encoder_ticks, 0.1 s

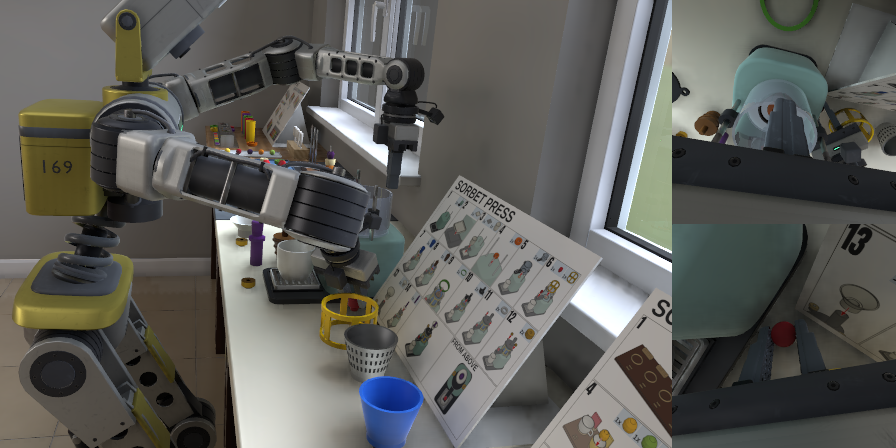R joints 86 40 -109 117 -125 49 -135, 430 -59 27, 35 36 -87, 71 -70 0, 24. L joints 113 12 -107 68 115 -88 52, 518 54 224, 0 0 -100, 0 -100 0, 0. Torso joints 389. Base. Camera 142 -1063 497, 22 93 -30, 97 -21 8
3025,2503,810,3380,627,2605,516,24,3333,2190,832,2816,3357,1041,2635,0,389,0,0,2048

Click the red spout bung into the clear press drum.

3035,2515,812,3396,636,2611,513,14,3333,2190,832,2817,3357,1042,2635,0,389,0,0,2048
